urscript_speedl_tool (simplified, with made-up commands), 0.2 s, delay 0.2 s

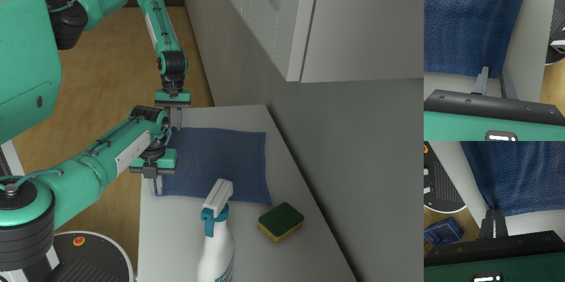R -130 631 655, 2 100 1, 100 -2 -6, 6. L -113 630 952, -1 98 -21, -100 1 5, 23. Camera 645, 1 59 81, 100 -2 0

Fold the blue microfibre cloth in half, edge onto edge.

right: speedl(in_tool([0.002, 0.006, -0.007, 0.00, 0.00, 0.00]), a=5)
right: rq_move(240)
left: speedl(in_tool([0.003, -0.007, -0.007, 0.00, 0.00, 0.00]), a=5)
left: rq_move(255)
